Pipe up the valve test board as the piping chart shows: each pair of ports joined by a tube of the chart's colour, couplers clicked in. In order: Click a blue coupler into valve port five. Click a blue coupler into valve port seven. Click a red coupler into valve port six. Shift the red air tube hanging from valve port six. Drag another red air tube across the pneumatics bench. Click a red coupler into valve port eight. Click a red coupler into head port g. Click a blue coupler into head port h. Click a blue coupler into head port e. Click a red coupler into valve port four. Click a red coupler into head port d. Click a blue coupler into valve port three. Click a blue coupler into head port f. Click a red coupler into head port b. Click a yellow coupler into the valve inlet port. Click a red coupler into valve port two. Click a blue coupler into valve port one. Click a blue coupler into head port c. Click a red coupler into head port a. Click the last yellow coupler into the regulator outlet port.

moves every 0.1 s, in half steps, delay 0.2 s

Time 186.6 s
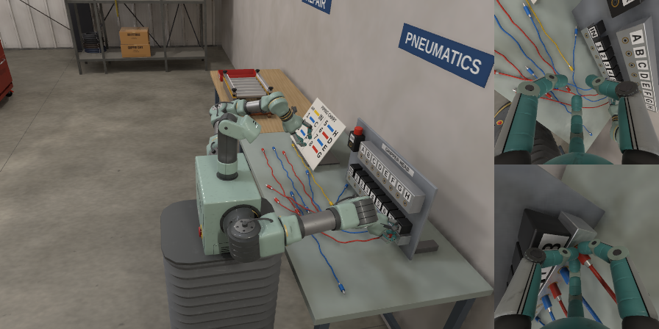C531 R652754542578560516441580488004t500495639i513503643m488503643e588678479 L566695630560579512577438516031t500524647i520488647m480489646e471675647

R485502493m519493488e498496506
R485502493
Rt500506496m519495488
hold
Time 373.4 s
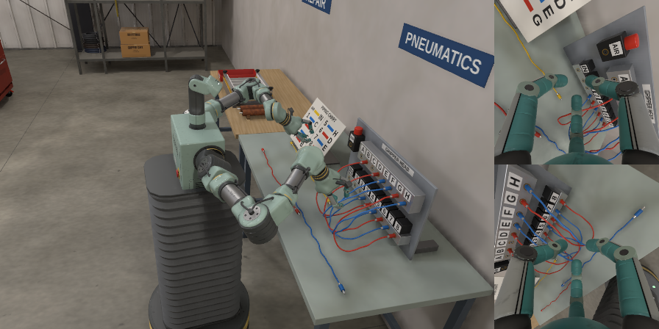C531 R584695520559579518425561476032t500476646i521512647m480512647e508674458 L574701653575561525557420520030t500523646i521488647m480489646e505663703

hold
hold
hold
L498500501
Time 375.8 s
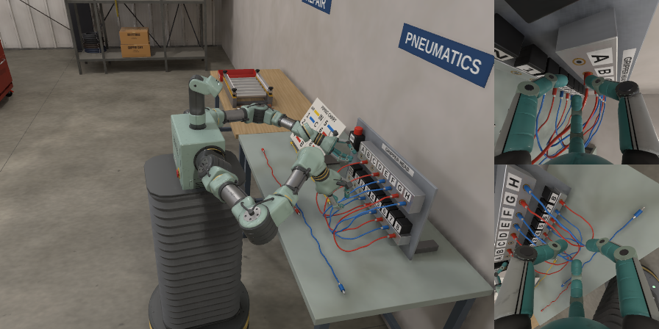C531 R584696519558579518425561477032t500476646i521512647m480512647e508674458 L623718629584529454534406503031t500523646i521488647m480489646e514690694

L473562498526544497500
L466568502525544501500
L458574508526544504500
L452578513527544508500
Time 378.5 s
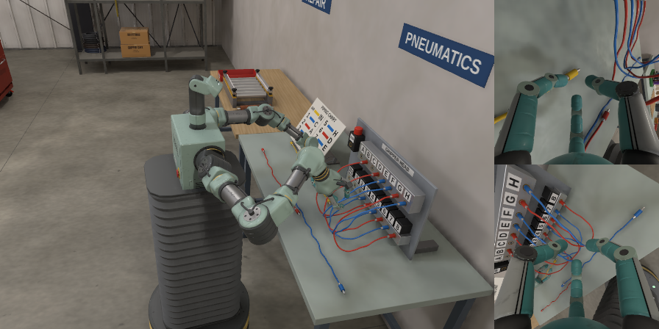C531 R584696519558579518425561477032t500476646i521512647m480512647e508674458 L600763634532564430526423442031t500523646i521488647m480489646e520690685

L511524464
L512526466
L509528469500496500500
L507528477
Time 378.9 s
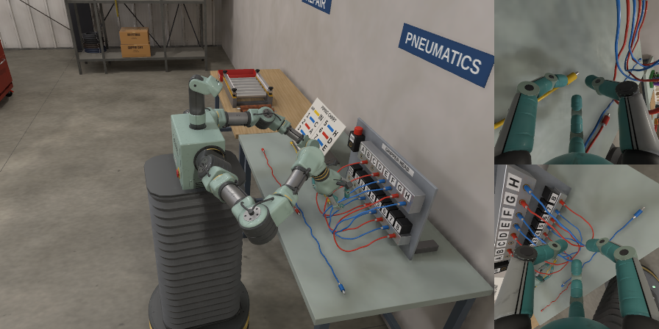C531 R584696519558579518425561477032t500476646i521512647m480512647e508674458 L602767629532563430527423442031t500523646i521488647m480489646e521696681

L503526484
L500520492t500497499i495503498m505503498
L497516497t500498500i497501500m503501500
L498512499t500498500i497501499m503502499
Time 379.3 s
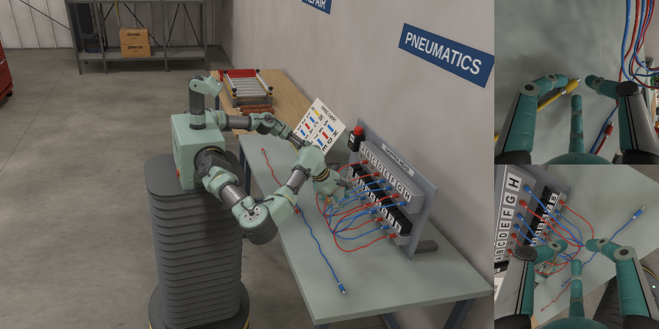C531 R584696519558579518424561477032t500476646i521512647m480512647e508674458 L604771625533564430528423443030t500523646i521488646m480489646e522700677

L496510501t500493498i492505497m508505497
Lt500499500i499501500m501501500
Lt500496498i494504497m506503497
L496498501t500492497i488506494m512506494
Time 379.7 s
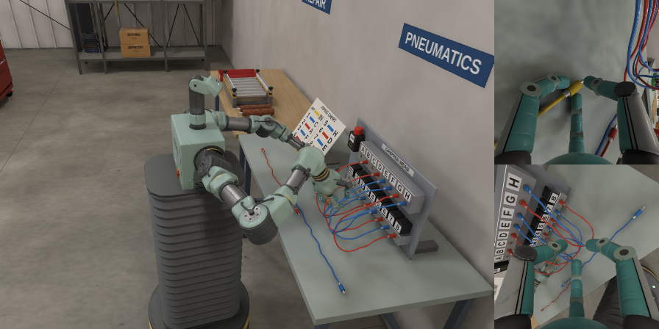C531 R584696519558579518425561477032t500476646i521512647m480512647e508674458 L604773625533564430528423443018t500517645i515492645m486492645e522702676

Lt500492496m511505494
Lt500494497i487505494m513505494
Lt500496498i486505493m514505493
hold
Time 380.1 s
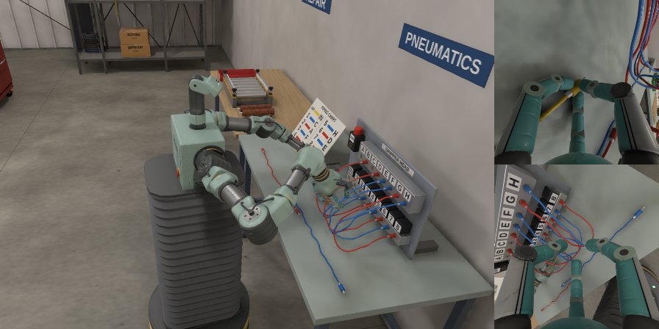C531 R584696519558579518425561477032t500476646i521512647m480512647e508674458 L604774625533564430528423443011t500511642i514495644m487496644e522702675

L496494501m515504492
L496488501m515503492
L496478501
L496466501i486504493
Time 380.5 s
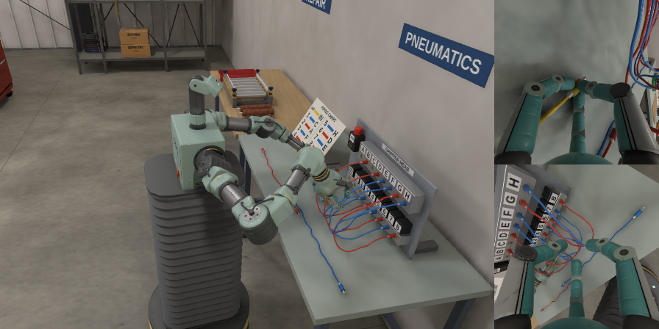C531 R584696519558579518425561477032t500476646i521512647m480512647e508674458 L604774625533564430528423443009t500510642i513496644m487497644e522702676

L496456501
L496448501
L496448501
L496460501t500498499
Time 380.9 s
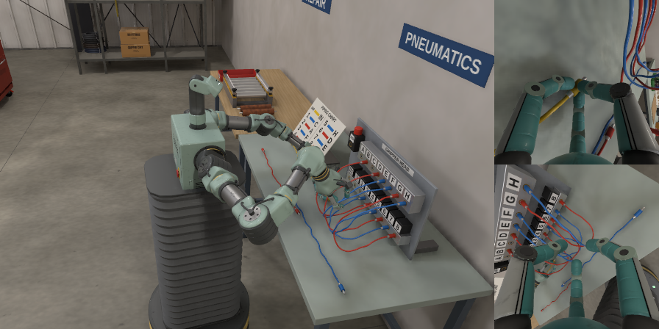C531 R584696519558579518425561477032t500476646i521512647m480512647e508674458 L604769625533564430528423443009t500510642i513496644m487497644e522697678

L496476501
Lm516502492
hold
hold
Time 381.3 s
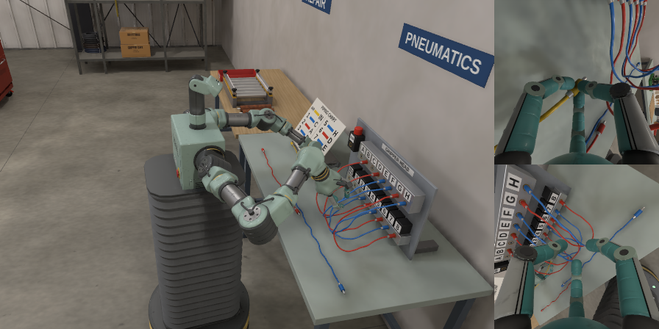C531 R584696519558579518425561477032t500476646i521512647m480512647e508674458 L604763625533564430528423443009t500510642i513496644m487497644e522694680

L494472505
L490446512499498498500i485503492
L480414532496492493500e479430556
L467396553493484488500
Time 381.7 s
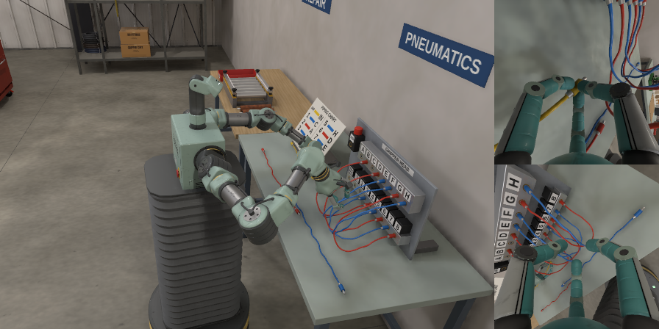C531 R584696519558579518424561477032t500476646i521512647m480512647e508674458 L604761626533563430528423443009t500510642i513496644m487496644e522691681

L458388571490478484500
L450388583490474484500
L448392589488472486500
L446394590489470486500
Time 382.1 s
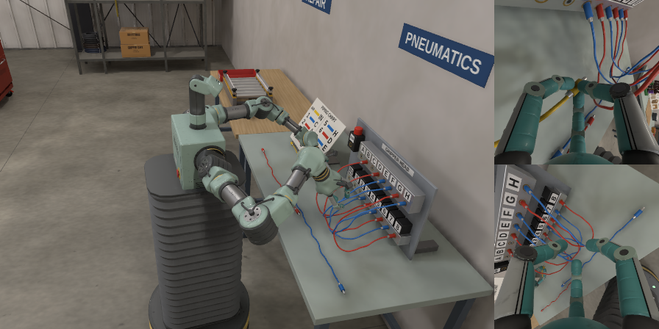C531 R584696519558579519425561477032t500476646i521512647m480512647e508674458 L600747633543559432527419448009t500510642i513495644m487496644e513678697

L444396590489470488500
L440394586489472488500
L436392581488472490500m517502491
L430390573490472491500
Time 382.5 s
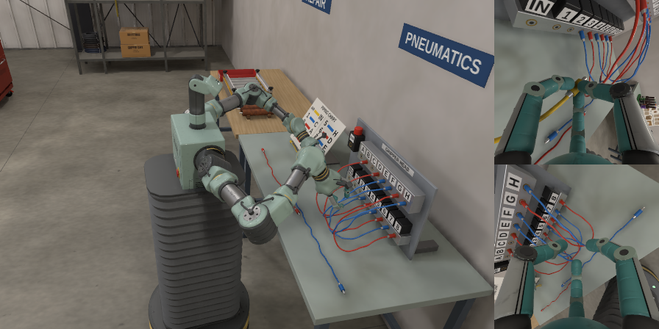C531 R584696519558579519425561477032t500476646i521512647m480512647e508674458 L591728649559551437529414458009t500510642i513495644m487496644e497668712

L425386561492472493500
L420384551492472493500
L415382539491472495500
L415386531491472495500
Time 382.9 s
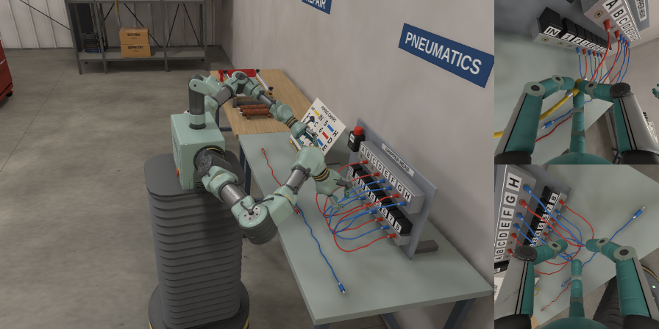C531 R584696520558579519425561477032t500476646i521512647m480512647e508674458 L582713659570545444531411466009t500510642i513495644m487496644e480656721

L427404522492476498500t500499500
L441426516496482499500
L455442511498486499500m517502491
L461450511498488499500e452462492
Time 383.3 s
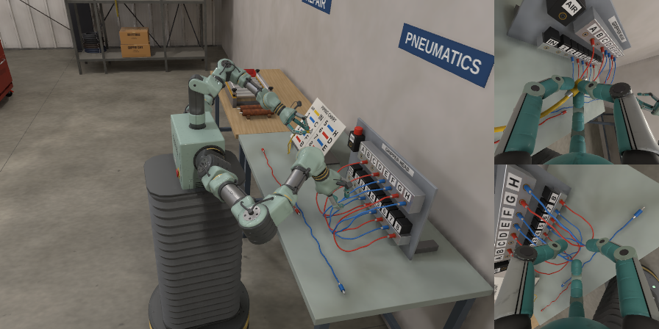C531 R584696520558579519425561477032t500476646i521512647m480512647e508674458 L570696664578541453533409475009t500510642i513495644m487496644e465643722

L461450511496488499500e450476500
L456448514496486499500e444488506
L452442515498486499500e439490509
L448440514498486501500i484503492e435492508
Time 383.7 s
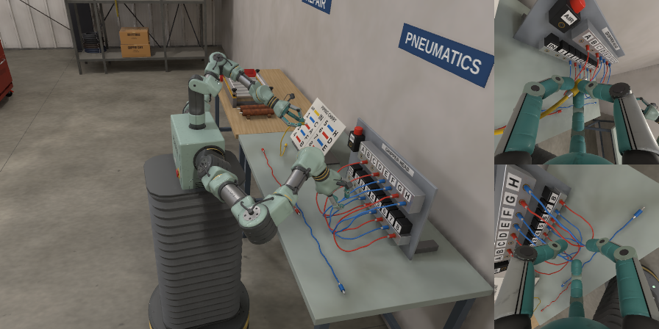C531 R584696519558579518424561477032t500476646i521512647m480512647e508674458 L564688666582540458534408479009t500510642i513495644m487496644e456638721

L442440514498484501500e433496507
L438442513495480503500e430506510
L447460509495476503500e453522517
L483502501494474505500m518501491e508540521
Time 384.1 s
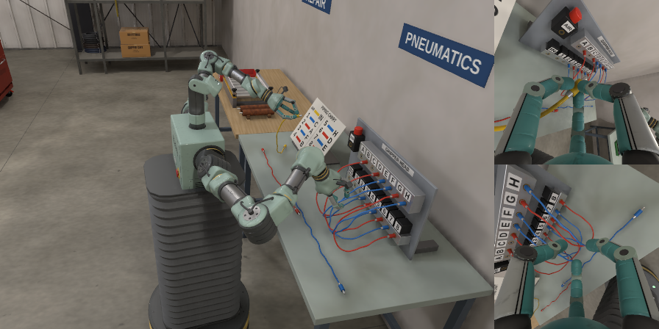C531 R584696520558579518425561477032t500476646i521512647m480512647e508674458 L555678669585539466535408484009t500510642i513495644m487496644e445638723

L521546494494474505500e563550519
L554584487494474505500e610554510
L572602484495474503500e630554499
L577612479495472503500
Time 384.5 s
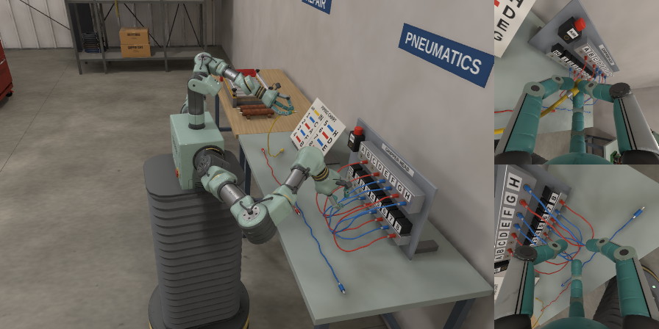C531 R584696520559579518425561477032t500476646i521512647m480512647e508674458 L554680669588540475539409491009t500510642i513495644m487496644e450644726

L576614477497472503500
L573616472496472505500
L574614468496472505500
L575614460496474507500
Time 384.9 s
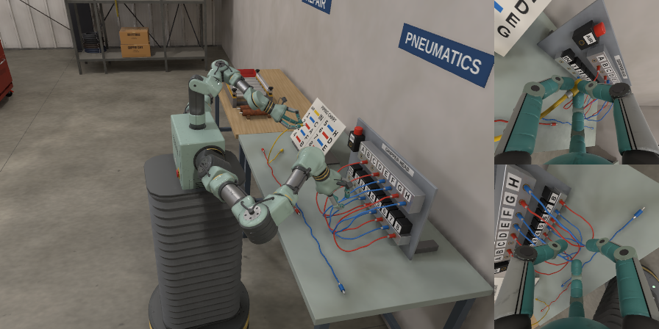C531 R584696520558579518424561477032t500476646i521512647m480512647e508674458 L567698667590542488542409499009t500510642i513495644m487496644e472652723

L577610452498474508500
L578606442499474510500
L578600434499472510500t499500500
L577594425500472513500m518502490
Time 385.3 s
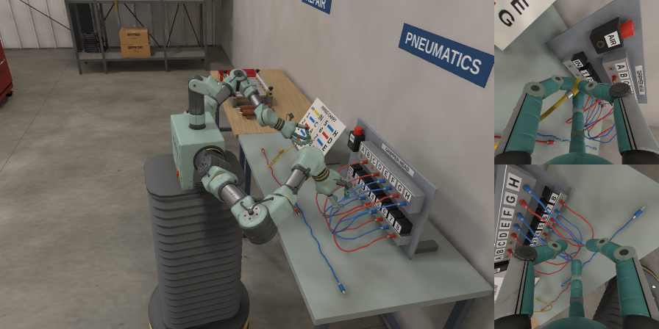C531 R584696520558579518425561477032t500476646i521512647m480512647e508674458 L581718660588547502546412507009t500510642i513495644m487496644e494661713

L576592421500472513500
L576592423500474513500
L580594430502474513500
L583596452502476515500
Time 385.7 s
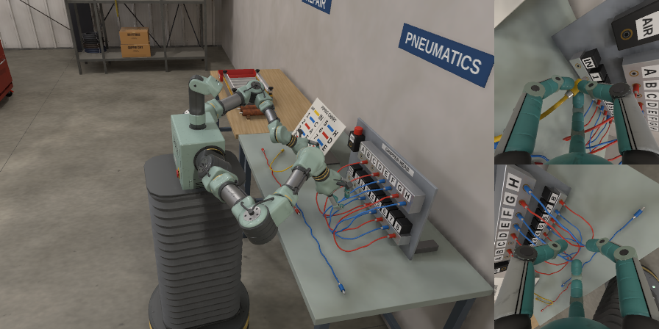C531 R584696519558579518424561477032t500476646i521512647m480512647e508674458 L594734648584553515551415514009t500510642i513495644m487496644e514670694

L589596477502478515500
L592580501500484513500
L592560515502490507500i483503491e529558423
L580536520
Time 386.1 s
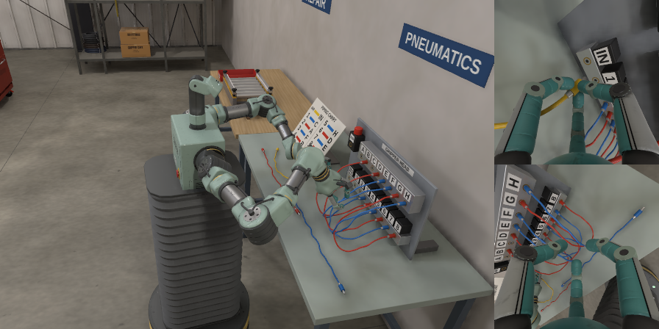C531 R584696519558579518424561477032t500476646i521512647m480512647e508674458 L606748642577558525555419520009t500510642i513495644m487496644e524681677

L563518519
L538506513500500500500
L519500508
L505498506
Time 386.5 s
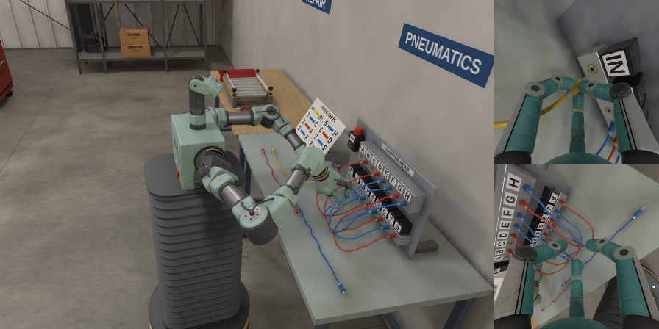C531 R584696519558579518424561477032t500476646i521512647m480512647e508674458 L619755645575560527556420521009t500510642i513495644m487496644e526687669

Lt500501500
hold
hold
hold
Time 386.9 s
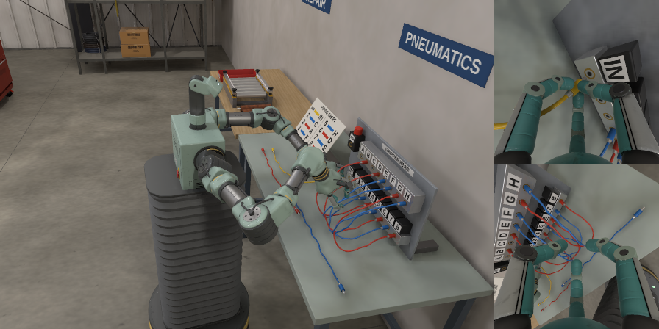C531 R584696519558579518425561477032t500476646i521512647m480512647e508674458 L620755645575560527556420521010t500511642i513495644m487496644e526687668

hold
Lt500500501
hold
hold
hold
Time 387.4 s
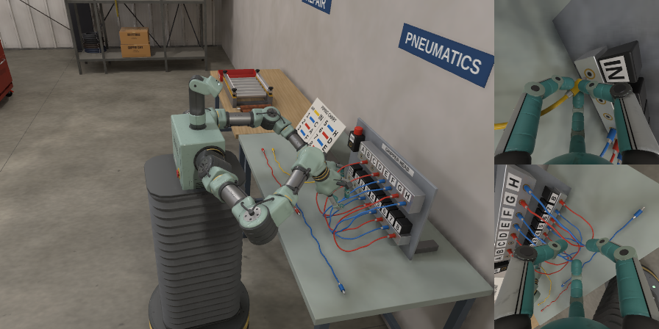C531 R584696519558579518424561477032t500476646i521512647m480512647e508674458 L620755645575560527556420521010t500511643i513495644m487496644e526687669

hold
L506498502499498502500
L514498502499498504500
L520498502
L518498503
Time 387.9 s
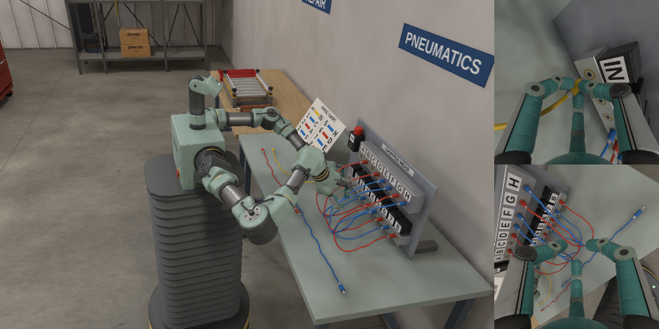C531 R584696519558579518425561477032t500476646i521512647m480512647e508674458 L622755645574561528557421522010t500511643i513495644m487496644e527687667

L513496504
L509496505
L507496504
hold
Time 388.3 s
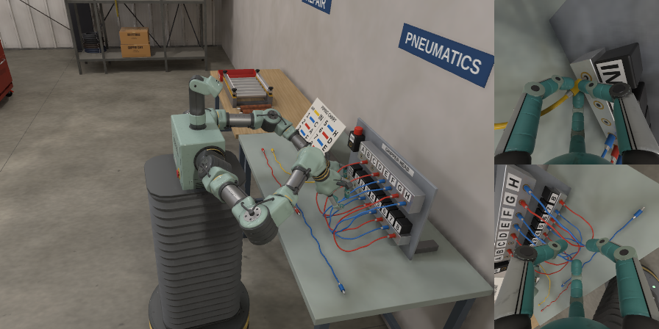C531 R584696519558579518424561477032t500476646i521512647m480512647e508674458 L624755646574562528558421522010t500511643i513495644m487496644e527689665

L503498503
L501498502
hold
hold
